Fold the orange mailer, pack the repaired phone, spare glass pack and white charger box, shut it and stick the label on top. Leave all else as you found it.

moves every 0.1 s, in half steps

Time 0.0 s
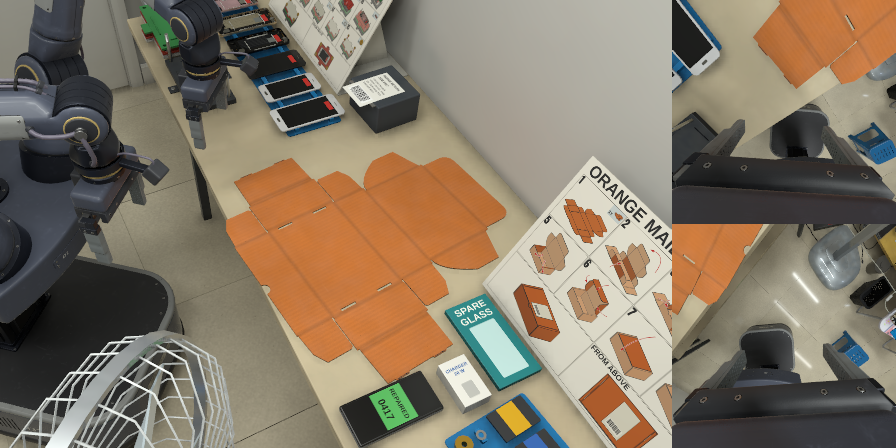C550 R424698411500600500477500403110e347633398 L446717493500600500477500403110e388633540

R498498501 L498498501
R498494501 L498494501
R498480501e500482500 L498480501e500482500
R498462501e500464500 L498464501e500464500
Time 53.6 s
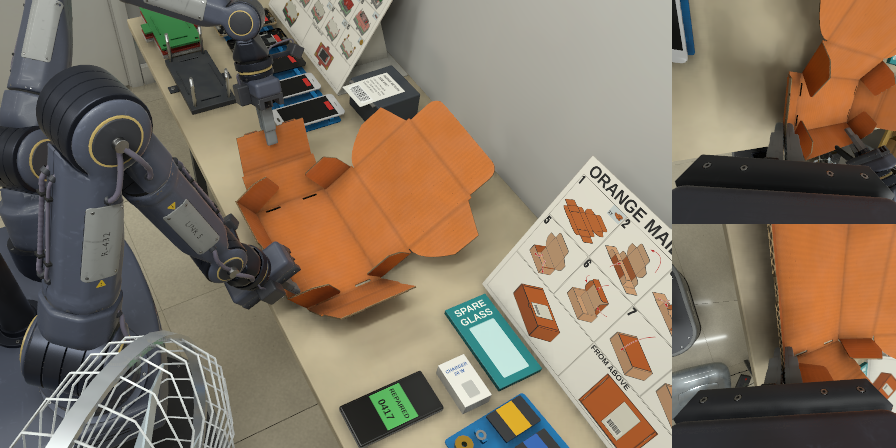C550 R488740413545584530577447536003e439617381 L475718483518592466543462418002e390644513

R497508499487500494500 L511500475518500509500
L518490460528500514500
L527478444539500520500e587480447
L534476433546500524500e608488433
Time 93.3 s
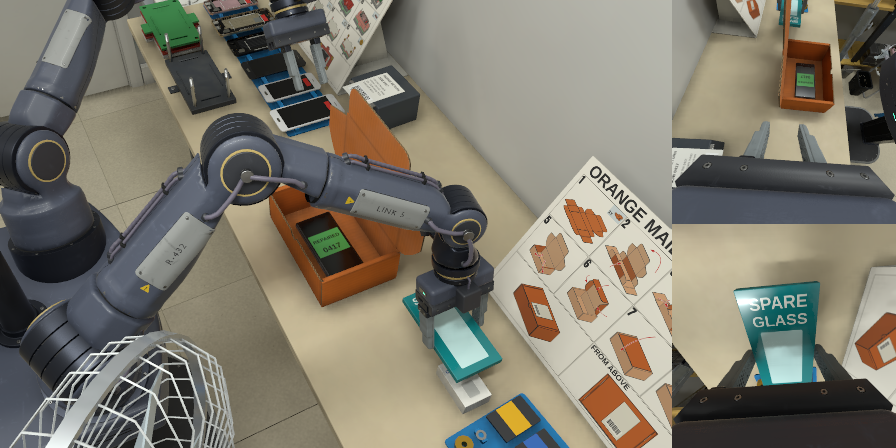C550 R550728386512597479589499545083e474642393 L494698501529577444411500454040e400660520

R391460478
R398466493
R410472514
R426482542e443478518
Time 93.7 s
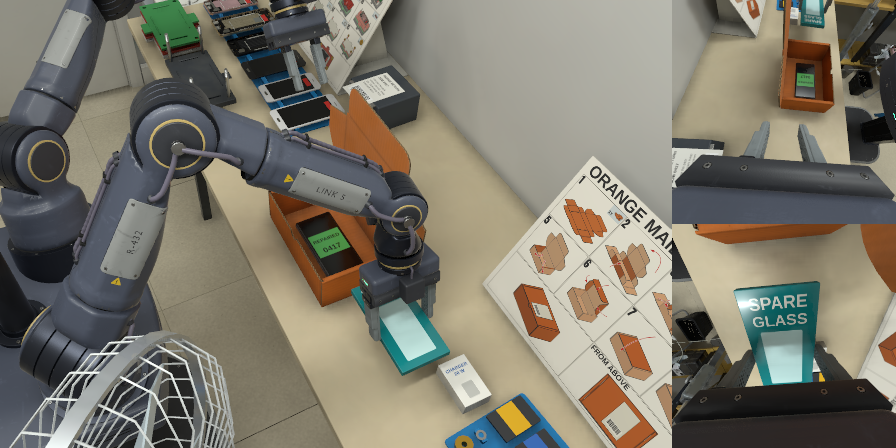C550 R530722387511597479589499545083e457627390 L494698501529577444411500454040e400660520

R439490570
R447498592
R453500603
R457502604e471518550
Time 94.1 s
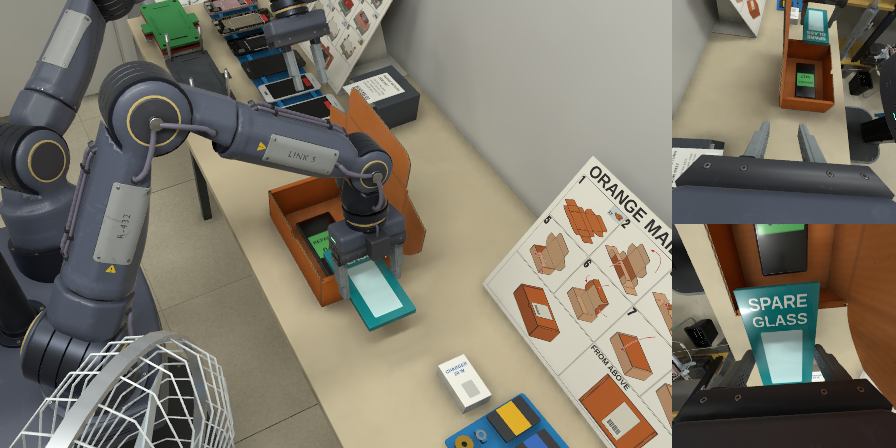C550 R520722404511597478590500544083e447627397 L494698501529577444411500454040e400660520

R454502607e470522553
R456502604e473524550
R456502604
R456502604
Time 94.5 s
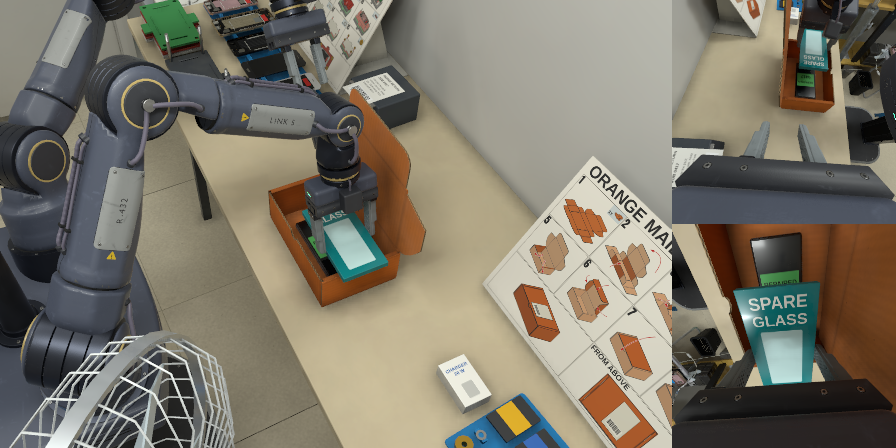C550 R509722430511597478590500544083e441632408 L494698501529577444411500454040e400660520

R459502597
R474502560
R489500518
hold
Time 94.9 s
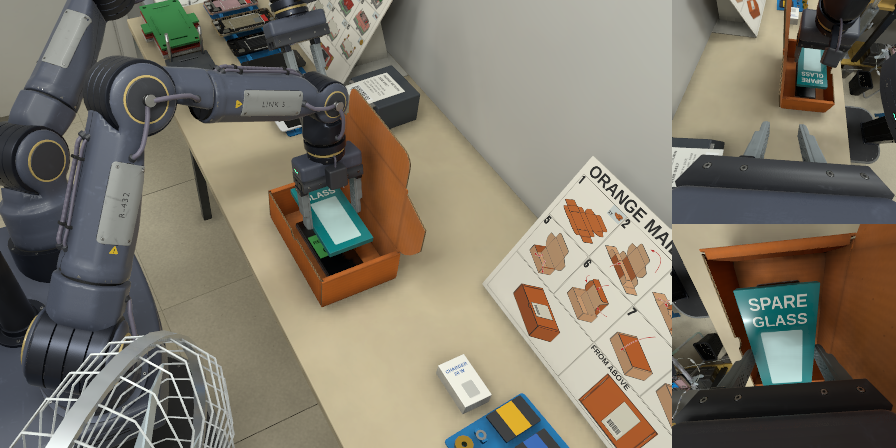C550 R505723441511597479590500544083e438635413 L494698501529577444411500454040e400660520

hold
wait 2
R501498496
R502498495
hold
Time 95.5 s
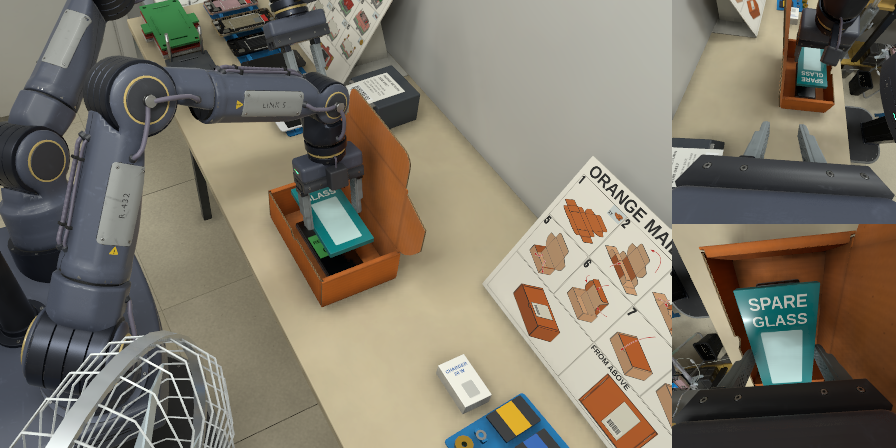C550 R505723441511597479590500544083e438635413 L494698501529577444411500454040e400660520

hold
hold
R496526501500498500500e501516516
R494556502e505526526
R496572499500498500500e510530528
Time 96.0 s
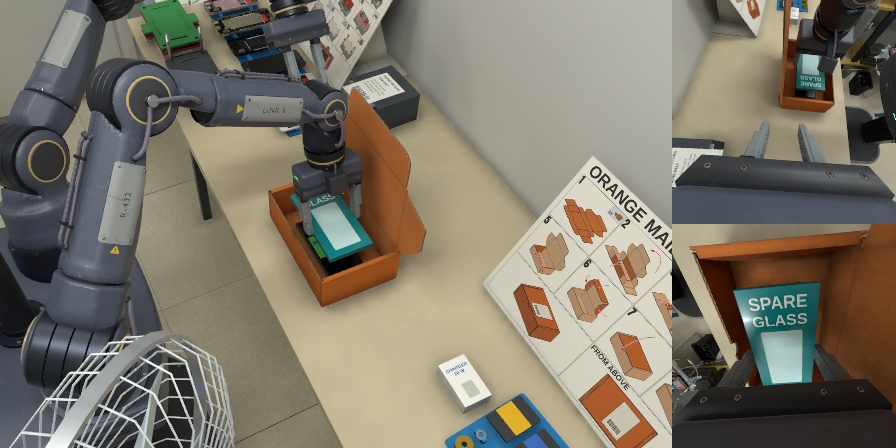C550 R504729441511597478589500545083e439638416 L494698501529577444411500454040e400660520

R499570498
R499554496
R499534496500500500515
R499514498
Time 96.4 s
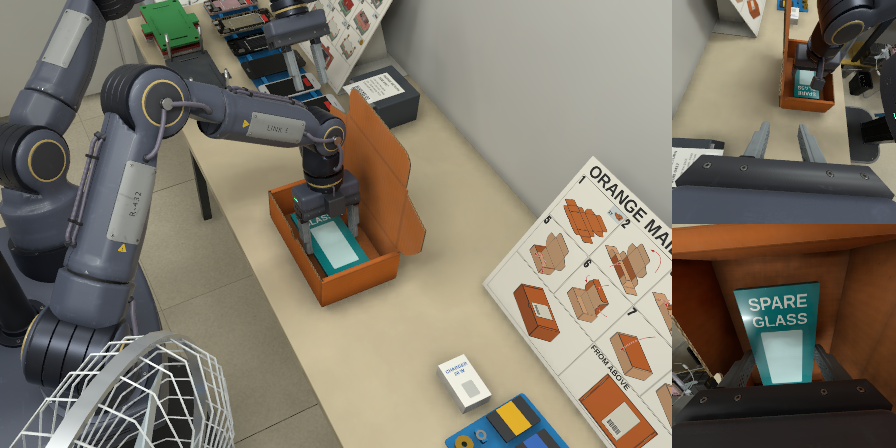C550 R504741441511597478589500546083e441642419 L494698501529577444411500454040e400660520

hold
hold
hold
hold
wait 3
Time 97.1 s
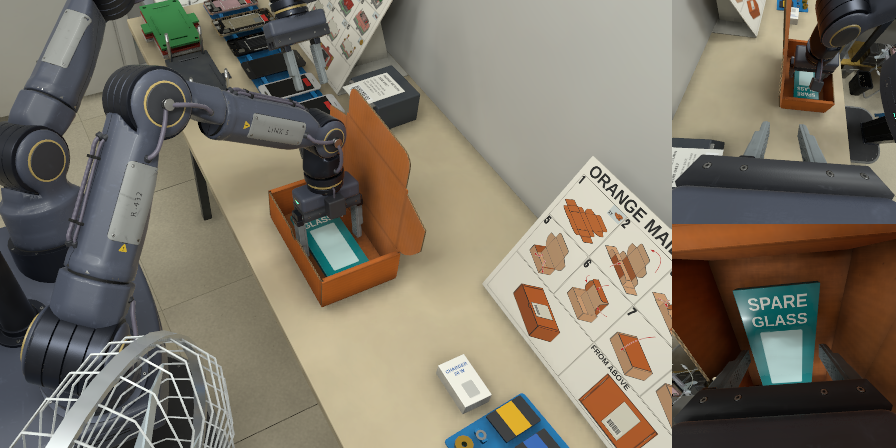C550 R505741441511597478589500546098e441643420 L494698501529577444411500454040e400660520

hold
R499456498
R499414498
R501398491e484462467
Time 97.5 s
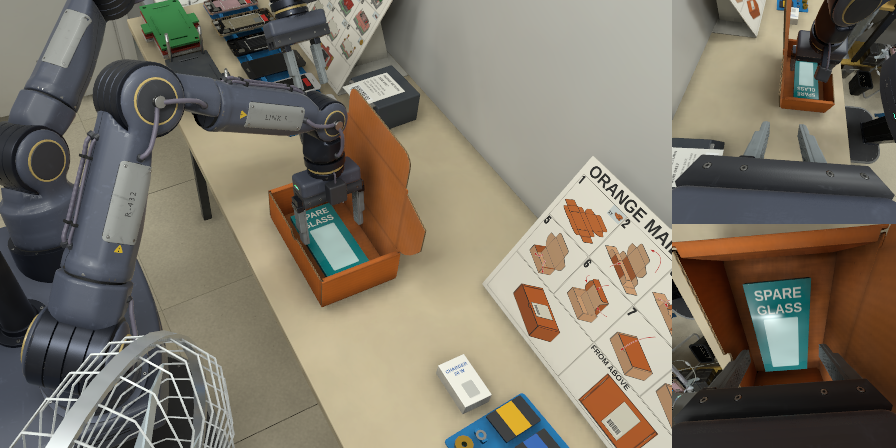C550 R505732441511597479589500546098e440638416 L494698501529577444411500454040e400660520

R507412477e489466468
R525438443503500501500e507466458
R538468409505500502472e522466448
R548486388506502504500e533468442
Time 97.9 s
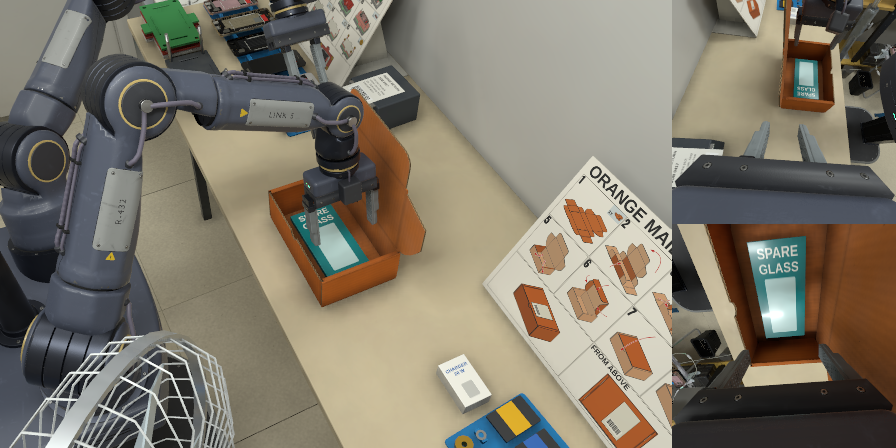C550 R510719430510598481589500546098e440631407 L494698501529577444411500454040e400660520

R548490386506500504500e537472443
R547492384505500502500e539476440
R550492381507502502500e541482440
R553492384507502502500e544490443
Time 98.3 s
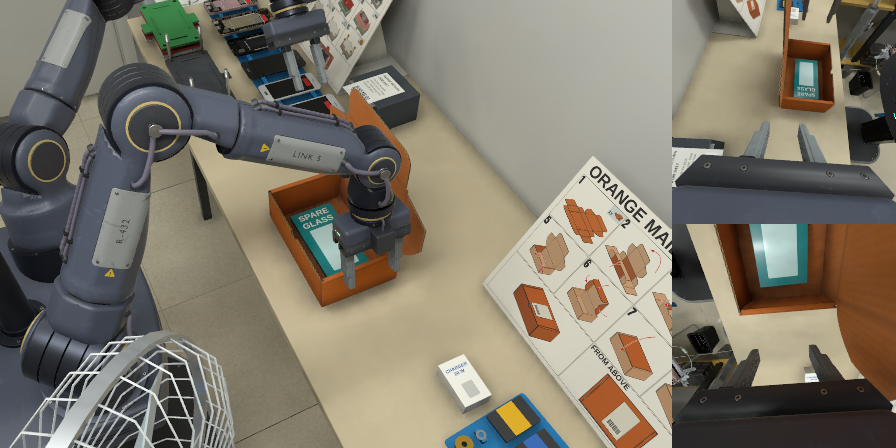C550 R522717403507599486589500545070e448625394 L494698501529577444411500454040e400660520

R555496394505500502500e550500449
R569508404508500504500e566514458
R580520420510500505500e582532468
R592532430510502505500e594548472
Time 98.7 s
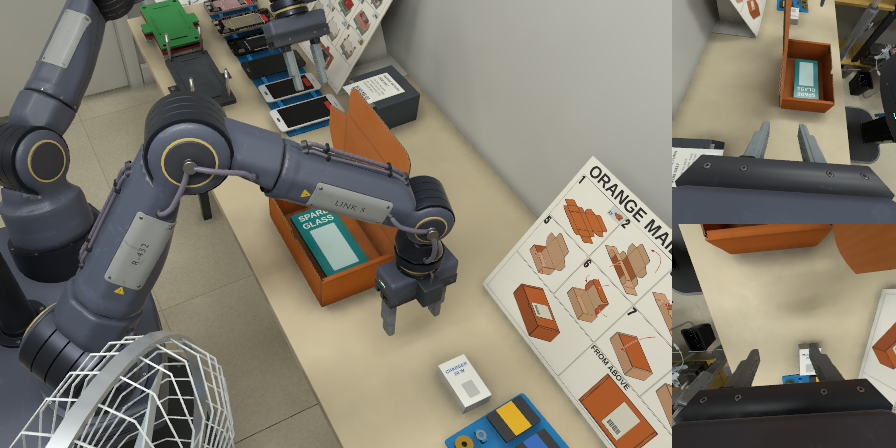C550 R535719386504600491589500545070e462627384 L494698501529577444411500454040e400660520

R597538437512502504500e598562471
R591542445512502504500
R581548453510500505500
R552562472507500502500
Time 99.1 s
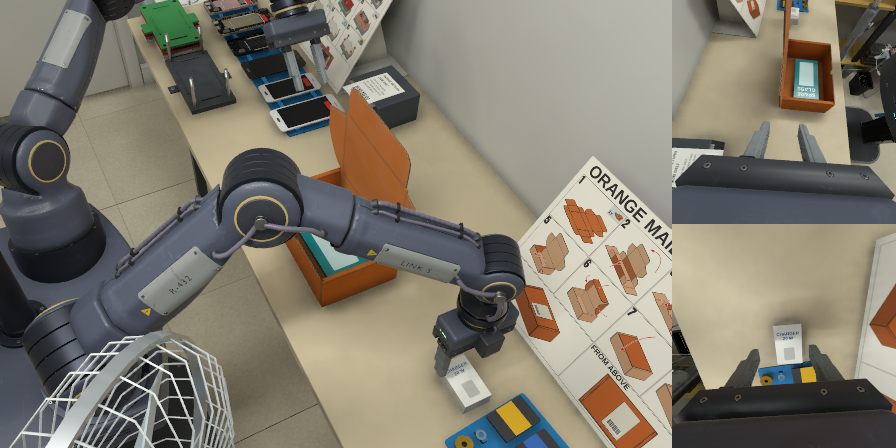C550 R555728374500600499590501544070e482642377 L494698501529577444411500454040e400660520

R521570488
R504548499
R498514501
hold
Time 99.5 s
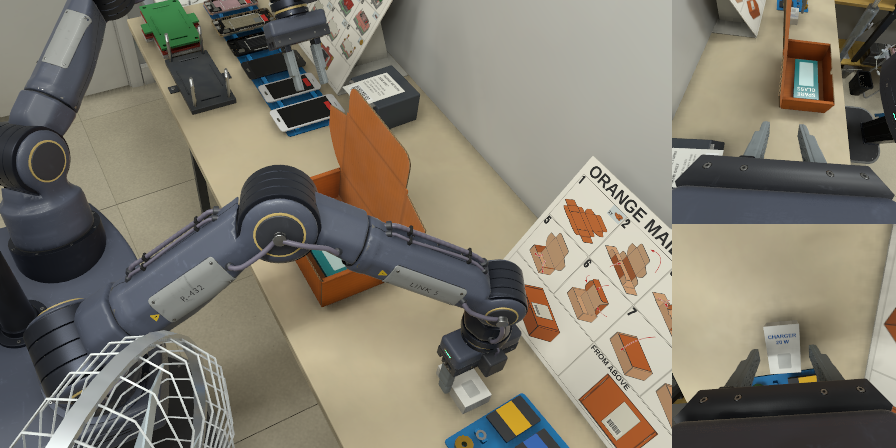C550 R558738372500600500590500544070e486647376 L494698501529577444411500454040e400660520

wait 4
R498498501
hold
hold
hold
R497510499
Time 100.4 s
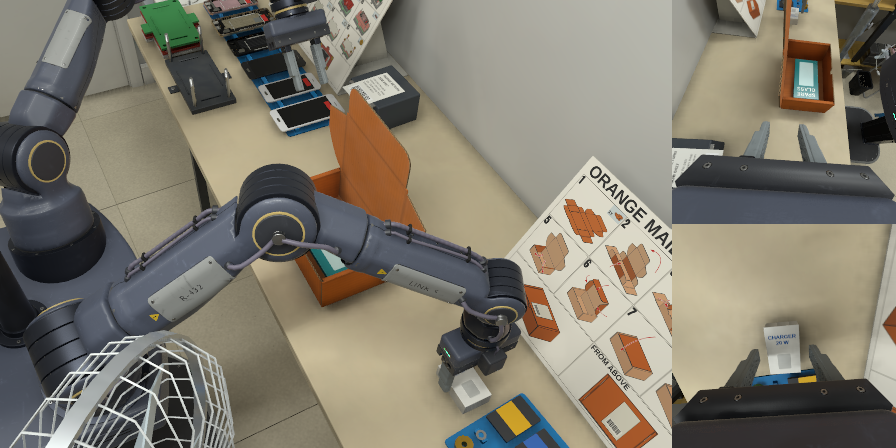C550 R558738372500600500590500544070e486647376 L494698501529577444411500454040e400660520

R499520498500500500486
R501526497
R501522497
R499514498
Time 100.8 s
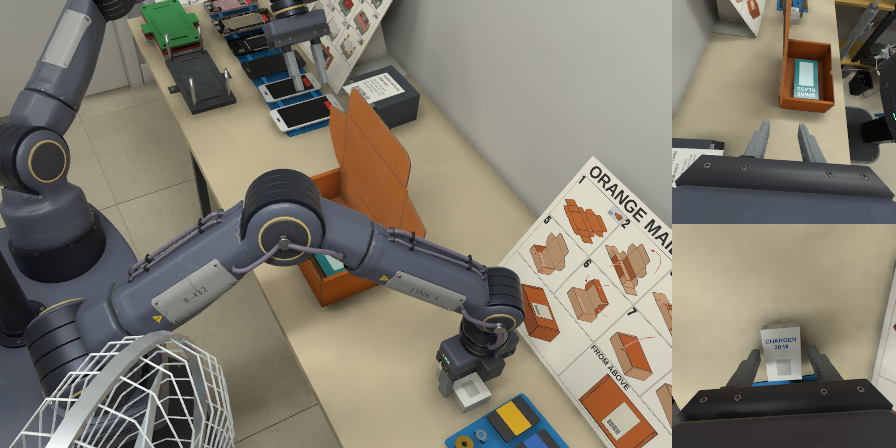C550 R558743372500600500590500544061e488650376 L494698501529577444411500454040e400660520

R499504498500502500500
hold
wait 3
R497498499500500500496
hold
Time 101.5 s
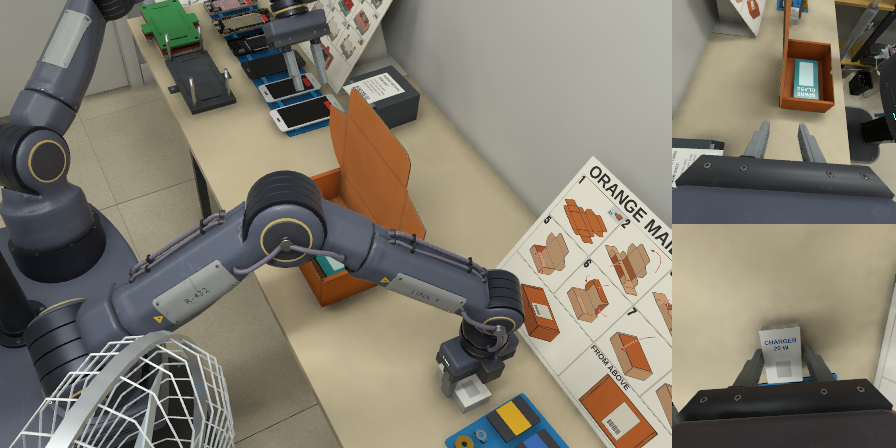C550 R558744372500600500590500543056e488650377 L494698501529577444411500454040e400660520

hold
hold
R500498500500500500496
hold
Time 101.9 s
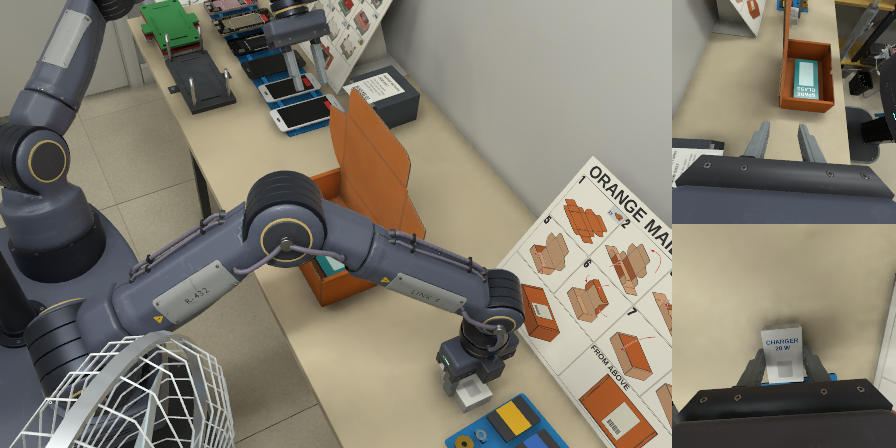C550 R558744372499600500590501543050e488650377 L494698501529577444411500454040e400660520

R497500499500500500496
hold
R496482499500500500496e494494506
R492452501e485480505
